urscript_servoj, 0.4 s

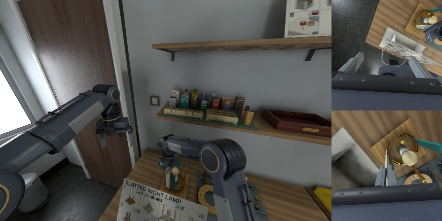R joints -28 48 -10 79 -13 62 -12, 528 -42 978, 0 0 -100, 63 -77 0, 4. L joints -20 19 1 63 -20 104 17, 457 186 1260, 0 0 -100, 0 -100 0, 110. Torso joints 545. Base. Camera 65 -4 1593, 91 -5 -41, -5 -100 0
servoj([-0.4826, 0.8338, -0.1711, 1.3708, -0.2239, 1.0801, -0.2084]) # right
rq_move(246) # right
servoj([-0.3481, 0.3362, 0.0175, 1.1037, -0.3428, 1.8165, 0.3000]) # left
rq_move(0) # left
set_torso([0.545])
set_base([0.000, 0.000, 0.0000])

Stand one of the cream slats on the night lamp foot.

servoj([-0.4708, 0.8434, -0.1718, 1.3638, -0.2243, 1.0741, -0.2170]) # right
rq_move(255) # right
set_base([0.000, 0.000, -0.0002])
